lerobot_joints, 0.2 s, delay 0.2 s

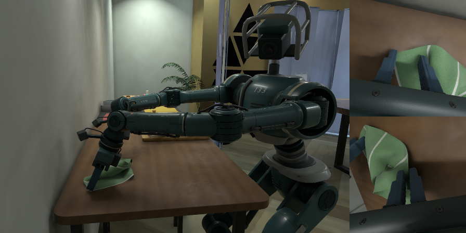R joints 83 21 -84 60 -75 62 -145, 629 -39 834, 17 56 -81, 0 -83 -56, 8. L joints 87 11 -90 45 -103 65 -152, 703 106 816, 41 -6 -91, -15 -99 0, 36. Torso joints 262. Base. Camera 678 895 1185, -27 -94 -21, -96 27 2
{"right_j1.pos": 83.3, "right_j2.pos": 21.3, "right_j3.pos": -83.8, "right_j4.pos": 59.6, "right_j5.pos": -75.0, "right_j6.pos": 61.5, "right_j7.pos": -144.8, "right_grip.pos": 8, "left_j1.pos": 86.9, "left_j2.pos": 11.2, "left_j3.pos": -90.4, "left_j4.pos": 45.2, "left_j5.pos": -103.0, "left_j6.pos": 65.3, "left_j7.pos": -151.7, "left_grip.pos": 33, "t1.pos": 262.2, "forward.pos": 0.0, "left.pos": 0.0, "turn_left.pos": 0.0}

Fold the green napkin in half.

{"right_j1.pos": 83.3, "right_j2.pos": 21.2, "right_j3.pos": -83.8, "right_j4.pos": 59.4, "right_j5.pos": -75.0, "right_j6.pos": 61.6, "right_j7.pos": -144.9, "right_grip.pos": 4, "left_j1.pos": 86.5, "left_j2.pos": 10.4, "left_j3.pos": -90.4, "left_j4.pos": 43.7, "left_j5.pos": -102.9, "left_j6.pos": 64.8, "left_j7.pos": -152.4, "left_grip.pos": 33, "t1.pos": 262.1, "forward.pos": -0.2, "left.pos": -0.1, "turn_left.pos": 0.0}
